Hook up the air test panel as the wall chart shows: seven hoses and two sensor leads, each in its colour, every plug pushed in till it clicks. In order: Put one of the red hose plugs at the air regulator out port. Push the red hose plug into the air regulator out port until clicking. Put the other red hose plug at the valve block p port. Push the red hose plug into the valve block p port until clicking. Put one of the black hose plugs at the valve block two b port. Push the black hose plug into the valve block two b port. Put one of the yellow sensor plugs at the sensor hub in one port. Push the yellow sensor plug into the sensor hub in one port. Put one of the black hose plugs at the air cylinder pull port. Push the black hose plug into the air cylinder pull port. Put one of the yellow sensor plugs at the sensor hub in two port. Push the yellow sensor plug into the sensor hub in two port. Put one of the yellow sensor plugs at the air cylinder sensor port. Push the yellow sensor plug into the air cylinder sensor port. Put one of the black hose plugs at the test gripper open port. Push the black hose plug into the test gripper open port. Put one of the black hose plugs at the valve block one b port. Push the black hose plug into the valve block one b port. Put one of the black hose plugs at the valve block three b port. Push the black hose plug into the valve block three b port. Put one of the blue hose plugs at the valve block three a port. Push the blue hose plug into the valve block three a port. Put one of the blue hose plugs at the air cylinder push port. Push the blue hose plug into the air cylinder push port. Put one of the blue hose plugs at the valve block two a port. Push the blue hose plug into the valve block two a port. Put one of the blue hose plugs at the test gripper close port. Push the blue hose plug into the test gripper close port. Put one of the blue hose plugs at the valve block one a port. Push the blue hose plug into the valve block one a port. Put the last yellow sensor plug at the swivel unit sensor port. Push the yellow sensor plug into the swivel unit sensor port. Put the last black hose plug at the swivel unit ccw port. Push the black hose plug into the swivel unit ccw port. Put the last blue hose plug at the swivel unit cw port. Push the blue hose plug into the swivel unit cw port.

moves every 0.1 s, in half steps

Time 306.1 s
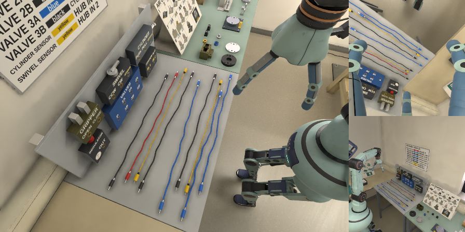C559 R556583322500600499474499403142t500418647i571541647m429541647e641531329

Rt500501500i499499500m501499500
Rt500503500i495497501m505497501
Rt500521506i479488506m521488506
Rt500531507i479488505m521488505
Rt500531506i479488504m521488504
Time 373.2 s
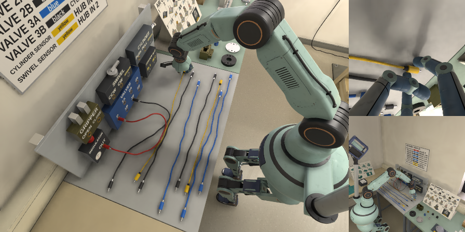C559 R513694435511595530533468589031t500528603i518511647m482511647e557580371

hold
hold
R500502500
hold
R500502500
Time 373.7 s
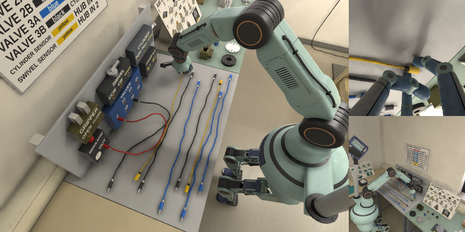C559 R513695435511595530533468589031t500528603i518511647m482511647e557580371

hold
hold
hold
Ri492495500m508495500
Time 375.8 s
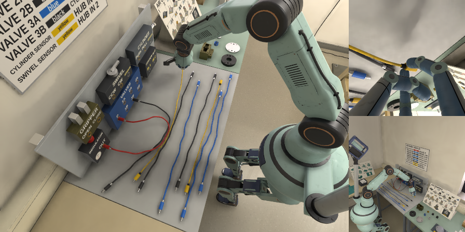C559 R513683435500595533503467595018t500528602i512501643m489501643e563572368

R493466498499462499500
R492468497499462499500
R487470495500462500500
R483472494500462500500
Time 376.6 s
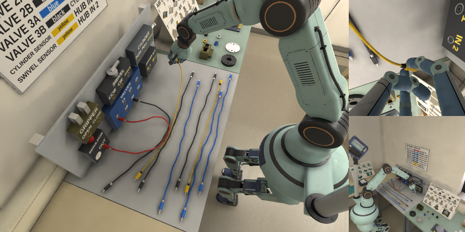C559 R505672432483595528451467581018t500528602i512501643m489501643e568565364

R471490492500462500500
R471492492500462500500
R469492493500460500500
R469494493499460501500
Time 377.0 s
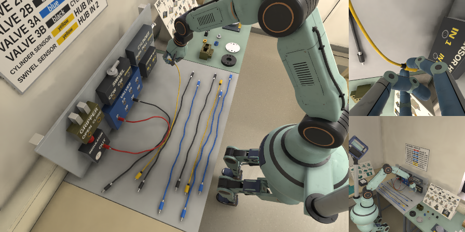C559 R498670430476595522430467563018t500528602i512501643m489501643e567566365

R469494493499462501500
R469496493500462500500
R468498495500462500500
R469498496500466500500
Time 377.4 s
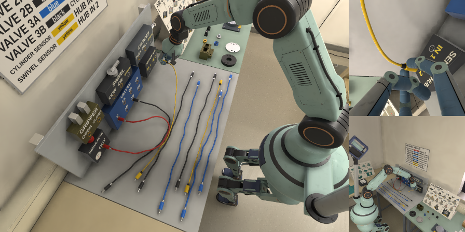C559 R492669429471595515416467544018t500528602i512501644m489501643e566568367

R469500496500472500500
R466500496500484500500
R466502496
R477502496
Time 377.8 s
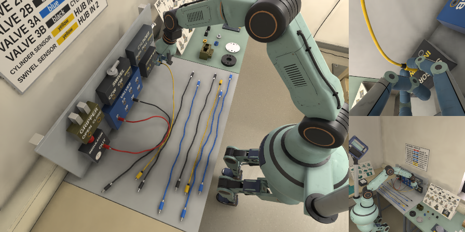C559 R484669428470595511411468532018t500528602i512501644m489501643e562572368

hold
hold
hold
hold
hold
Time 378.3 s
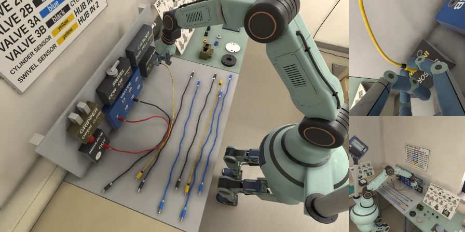C559 R484669427470595511411468532018t500528602i512501644m489501643e562573368

hold
hold
R499516496
R497532491
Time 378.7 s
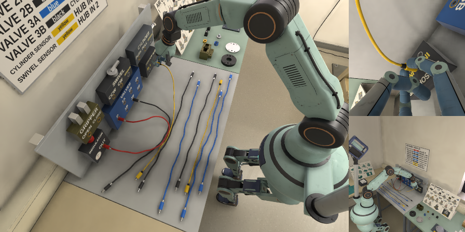C559 R484672427470595511411468532018t500528602i512501644m489501643e562573368

R492546488
R489548488
R486538494
R485524498
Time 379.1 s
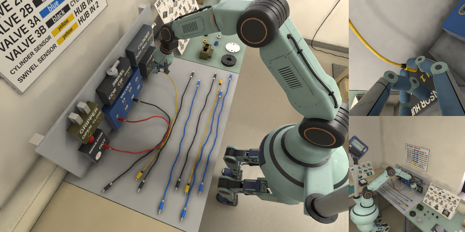C559 R481680425470595511411468532018t500528602i512501644m489501643e558577369

R489510500
R497504500
hold
hold
R499500501
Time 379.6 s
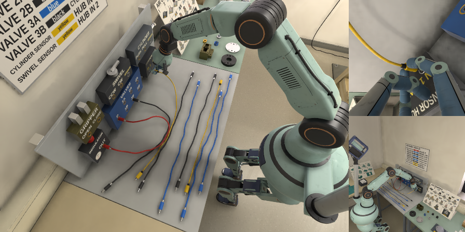C559 R480681425470595511411468532018t500528602i512501644m489501643e557579370

R494500503
R491500503
R491500503
R491500503
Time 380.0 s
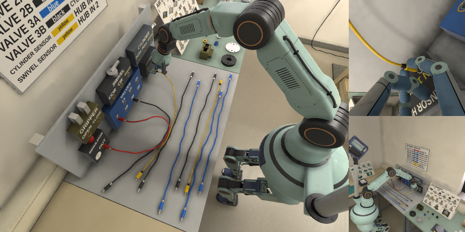C559 R479681426470595511411468532018t500528602i512501644m489501643e557580370

R490500504
R490500504501500501500
R491500503501500504500
R491500503501498507500
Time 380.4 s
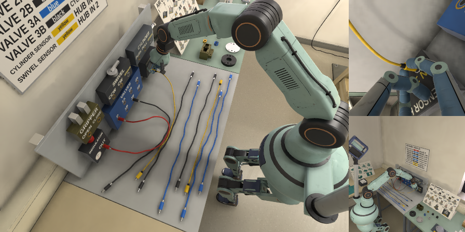C559 R477681426469594512412466532018t500528602i511501643m489500642e556581370

R494502503503498509500
R496502501504500510500
R500500500504500510500
R504500499504500507500
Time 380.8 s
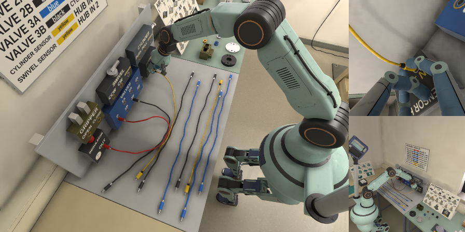C559 R477682426462592513414460531018t500528602i511500643m489499642e557579370

R506500500
R504498499500500503500
hold
hold
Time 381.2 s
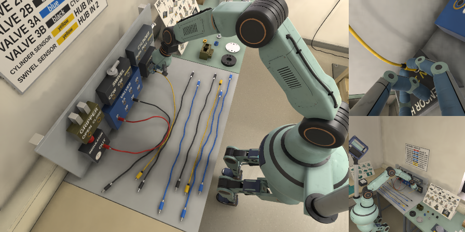C559 R477682426460591514415458531018t500528602i511501643m489501643e558578370

Rt500500501i488500494m510500495
Ri508505499m492505499
Rt500500499
Rt500500498i509504499m491504499
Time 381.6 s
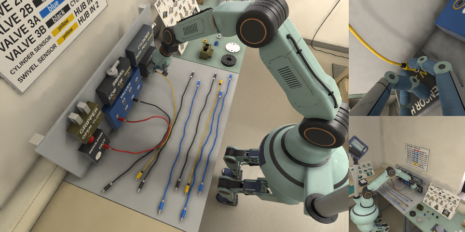C559 R478681426460591514415458531024t500528602i515505642m485504642e558578370

Ri508505501m493505501
Ri501503503m499504503
Rt500500501i497502504m503503504
hold
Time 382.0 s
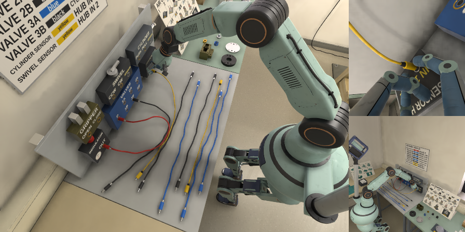C559 R478681426460591514415458531032t500528601i520509645m481509644e558578370

Rt500500502i497500502m503501502
Rt500500501
hold
Ri499500500
R500502500
R510504496
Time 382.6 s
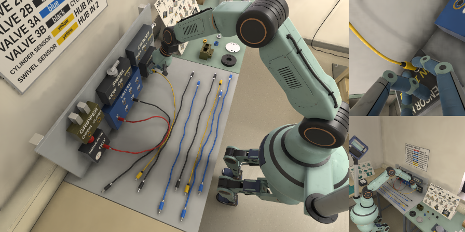C559 R478681426460591514415458531029t500528602i517509646m483510646e558578370

R519506494
R517506492
R512504495
hold
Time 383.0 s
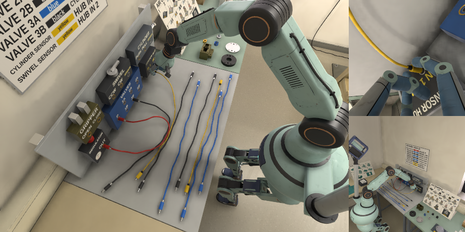C559 R481683425460591514415458531029t500528602i517509646m483510646e559576369

hold
hold
Ri490495500m509494500
hold
Ri490495499m510494499
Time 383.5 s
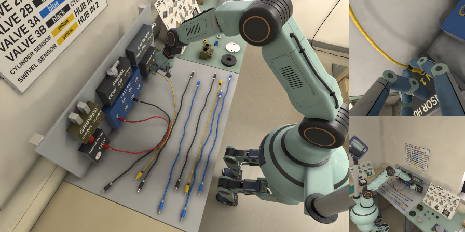C559 R481683425460591514415458531020t500528602i511506647m489506647e559576369

Ri491495497m508496498
Ri488494495m511495496
Ri485493492m514495493
Ri483493490m517495491
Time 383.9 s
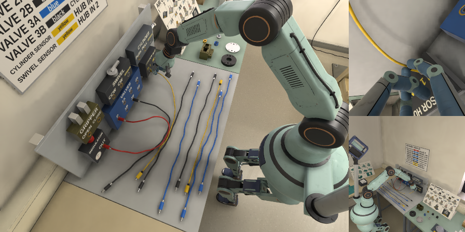C559 R481683425460591514415458531015t500528603i508503647m491503647e559576369

Rt500500499i482495489m519496489
Rt500500498i481496489m520497488
Ri481497489m521498488
hold
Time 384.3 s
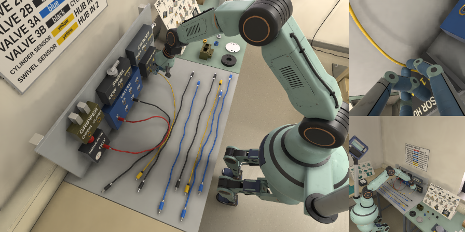C559 R481683425460591514415458531014t500528601i508503647m492503647e559576369

hold
R497498503
R493498504
R487496507
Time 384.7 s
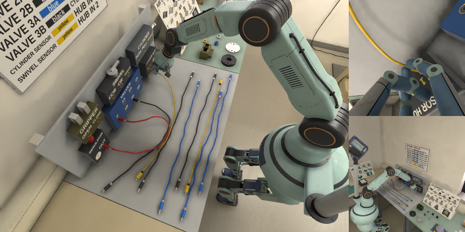C559 R480682425461591514415458531014t500528600i508501646m492501646e559576369

R483496508
R478496509t500500502i496504499m503504499
R477498508t500499500i493509499m505509499
R477500508t500500499i492513499m507514500
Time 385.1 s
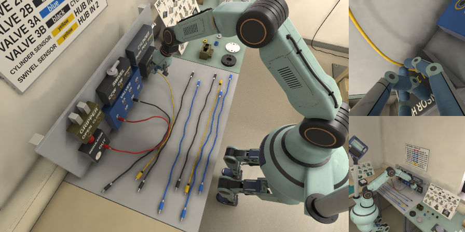C559 R478682426461591514414459531015t500528601i509498645m491498645e558578370

R481500506t500500499i491513499
R480498508i492513500m507514501
R480500508t500500501i492513501m507514502
R480500508
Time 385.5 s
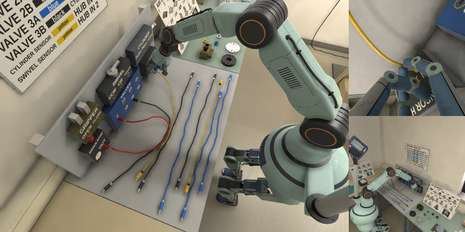C559 R477682426461591513414459531015t500528601i509496644m492496644e557579370

hold
R490502504
R499502501
R509502497
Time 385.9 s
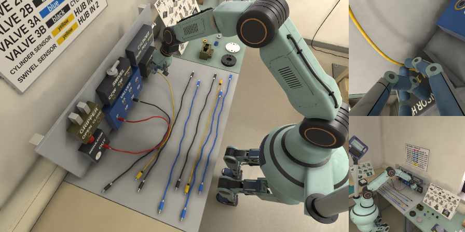C559 R479682426461591514414459531014t500528601i509500646m492500646e558578370

R514502495
R510502496t500500499i495502498m504502498
R501500499i492497495m506497495
Ri490493493m508493494
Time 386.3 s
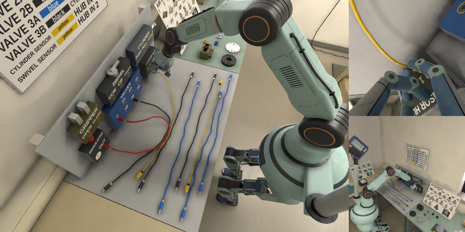C559 R480682425460591514415458531016t500528600i509506647m491506647e559576369

Rt500500501i488491491m511492492
Ri485490489m513491490
Ri508505499m494503498
Rt500500501i507508499m493507499
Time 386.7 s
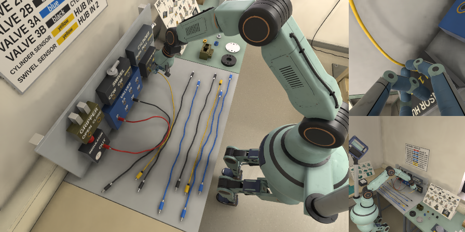C559 R480682425460591514415458531015t500528602i509503644m491503644e559576369

Ri506510499m494509499
Ri510508502m491508503
Rt500500499i506503503m494503503
Rt500500498i504500503m496501503
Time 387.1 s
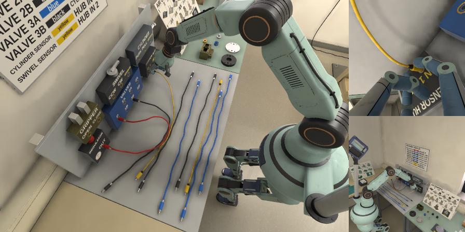C559 R480682425460591514415458531032t500528601i519512646m481511646e559576369

hold
hold
Rt500500501
hold
Rt500500502
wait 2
R513484496500502500500
R526470490500506500500
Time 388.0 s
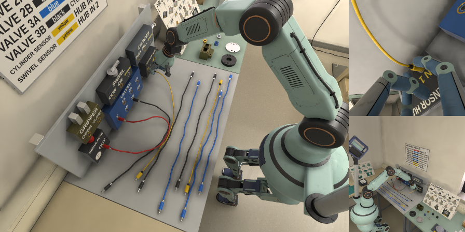C559 R481681425461591514415458531031t500528603i518511647m481511647e560575369

R530466488500518497500
R530472491500528497500
R530476494499534499500
R531476495499538499500
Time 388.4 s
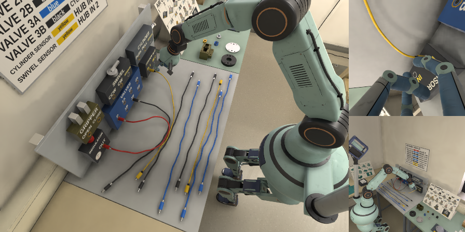C559 R488674423465591521422459546031t500528603i518511647m481511647e565567364

R535478497497540497500
R538482497497540497500
R540484501497540497500
R538486503499538499500
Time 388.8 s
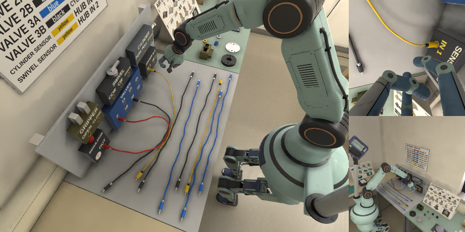C559 R497670423473592529438461568031t500528603i518511647m481511647e568562360

R539490504499538499500
R541494506497540497500
R542496507497540497500
R541498509499540499500
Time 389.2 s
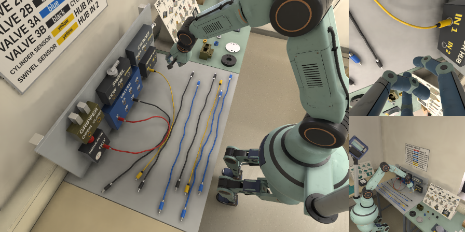C559 R506668425484593533460463584031t500528603i518511647m481511647e570560358

R539500510499538499500
R539502510499538499500
R539506510497538500500
R539512510497540500500
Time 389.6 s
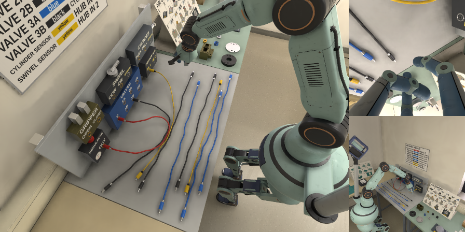C559 R514669426493593535482464592031t500528603i518511647m481511647e572559358

R536518510499540499500
R532524508499538499500
R527530505497538500500
R524534505497538500500
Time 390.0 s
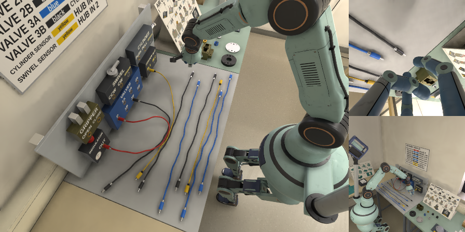C559 R522674429504594534513466593031t500528603i518511647m481511647e570562361

R515534505497534500500
R510532502497528500500
R507528502500520500500
R506526500500512500500
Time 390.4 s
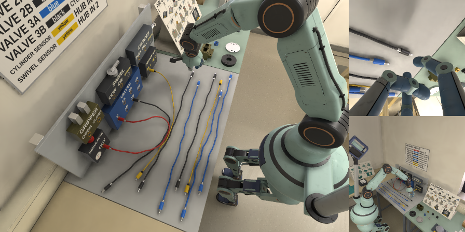C559 R525681429511594531532467589031t500528603i518511647m481511647e567566364

hold
R500504500
hold
hold
R494518500500502500500
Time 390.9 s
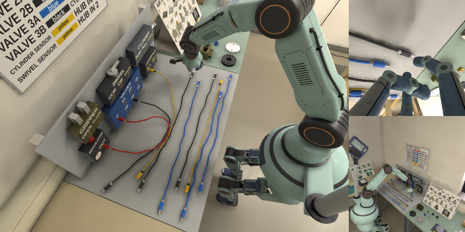C559 R525683429512595530534467588031t500528603i518511647m481511647e566567365

R490534498
R490540498
R496538498
R499532499
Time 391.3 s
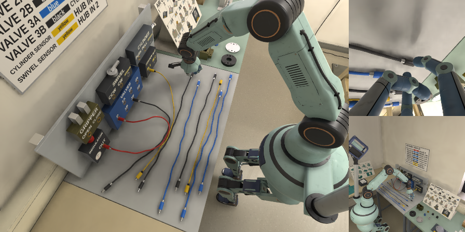C559 R524690429512595530535467588031t500528603i518511647m481511647e562571367

R499524499
R497514500
R500510500
hold
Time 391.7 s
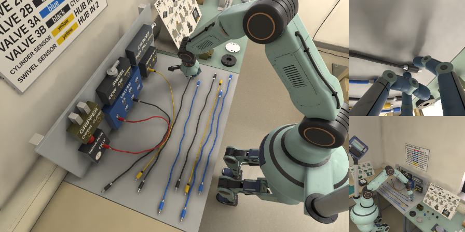C559 R524694429512595530535467588031t500528603i518511647m481511647e561573368

hold
hold
hold
Ri487492497m513492497
Ri482490490m518489490
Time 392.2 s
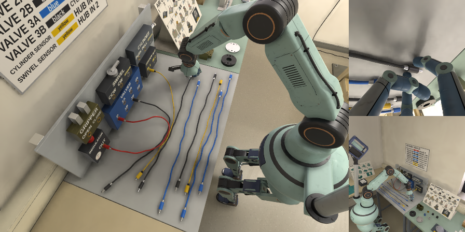C559 R524694429512595530535467588028t500528603i516509647m484510647e561573368

Ri482490490m518490490
Ri482491488m518491488
Ri481495488m519495488
Ri480497488m520498488
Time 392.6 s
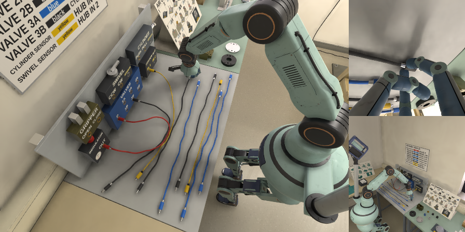C559 R524694429512595530535467588018t500528603i511501643m489500643e561573368

Rt500500499i481499489m520499489
Rt500500498
hold
hold
hold
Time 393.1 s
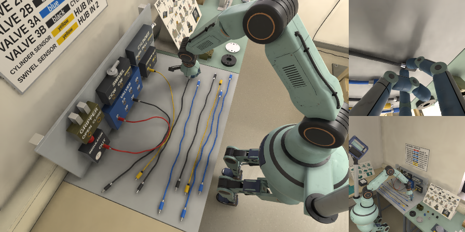C559 R524694429512595530535467588018t500528601i511501643m489501643e561573368

R512486513
R526470525500496500500
R533460529500484500500
R532458528500474500500
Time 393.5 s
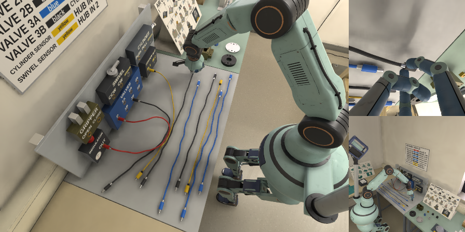C559 R529688434510595531528468590018t500528601i511501643m489501643e565570368

R530454527500466500500
R526446525500462500500
R516440518500462500500
R507438507499464499500
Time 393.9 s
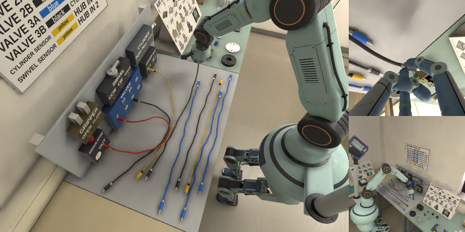C559 R533676438500595532503468595018t500528601i511501643m489501643e573562366

R493438496500462497500
R484442485500462500500
R474448478500462500500
R470452473500462500500
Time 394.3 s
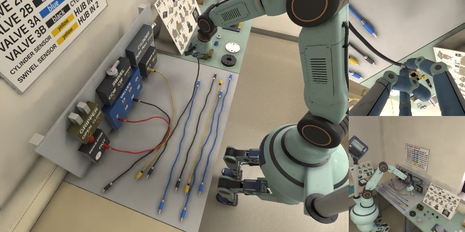C559 R529664435492594532476467591018t500528601i511501643m489501643e579556360

R464458470499462499500
R462462467499462499500
R457466469500462500500
R456466470500462500500
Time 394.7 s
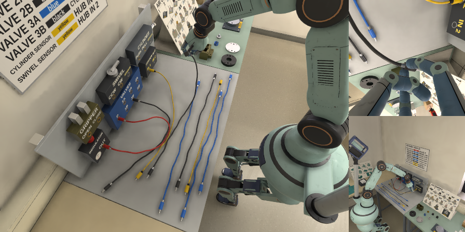C559 R520656428484595528450467580018t500528601i511501643m489501643e581553355

R453468473500464500500
R450472476499464501500
R446476480499462501500
R444478484499462499500
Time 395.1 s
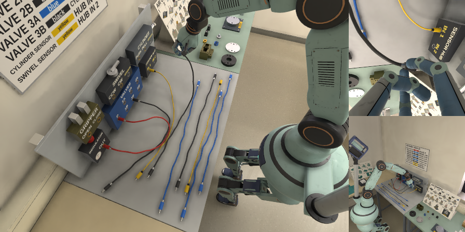C559 R509650422476595522430468564018t500528601i511501643m489501643e580553354

R442480488500462500500
R441484492499462501500
R436490496499462501500
R435494501500464500500
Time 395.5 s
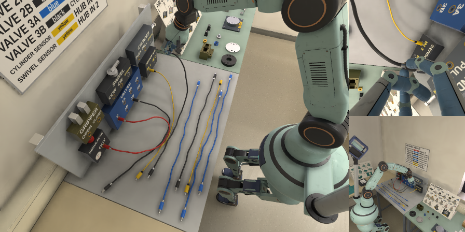C559 R495647420471595514415468542018t500528601i511501643m489501643e575557357

R435496503500474500500
R436498505500484500500
R445500505
R459502506
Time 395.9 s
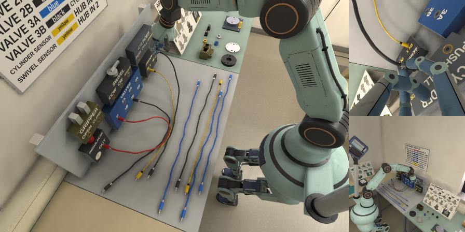C559 R482646421471595511411468532018t500528601i511501643m489501643e567564361

R479500503500500503500
R493500501
hold
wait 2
R499500501
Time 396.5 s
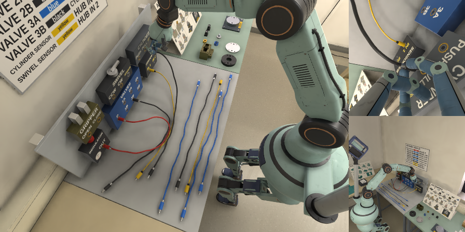C559 R480646422470595511411468532018t500528601i511501643m489501643e565566362

R494500503
R491500503
R489502502
R490502504
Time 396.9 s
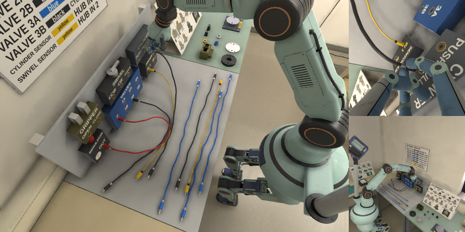C559 R479647422470595511411468532018t500528601i511501643m489501643e564567363

R490500504
R490498504
R490500504
R490500504503500503500
